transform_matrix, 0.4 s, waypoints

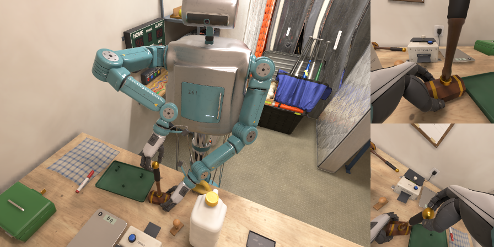R 441 -112 1185, 0 0 -100, 89 -46 0, 32, tips 15 23 124, 23 70 125, 6 70 125. L 442 -83 932, 2 -67 -74, -100 -3 0, 49, tips 15 -13 124, 21 -77 125, 5 -78 125. Base. Camera 910 142 1829, -74 -20 -64, -27 96 1
right matrix: 0.462 0.887 -0.002 0.441 0.887 -0.462 0.000 -0.112 0.000 -0.002 -1.000 1.185; gripper: 0.032; thumb: 0.015 0.023 0.124; index: 0.023 0.070 0.125; middle: 0.006 0.070 0.125
left matrix: 0.024 -0.999 0.021 0.442 -0.741 -0.032 -0.671 -0.083 0.672 0.000 -0.741 0.932; gripper: 0.049; thumb: 0.015 -0.013 0.124; index: 0.021 -0.077 0.125; middle: 0.005 -0.078 0.125
base: 0.000 0.000 0.000

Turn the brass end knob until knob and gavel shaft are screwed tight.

right matrix: -0.399 0.917 -0.005 0.441 0.917 0.399 0.002 -0.112 0.003 -0.003 -1.000 1.185
left matrix: 0.024 -0.999 0.021 0.441 -0.742 -0.032 -0.669 -0.082 0.669 0.000 -0.743 0.931; gripper: 0.035; thumb: 0.017 -0.049 0.115; index: 0.021 -0.053 0.120; middle: 0.005 -0.064 0.122
base: -0.001 0.000 0.000
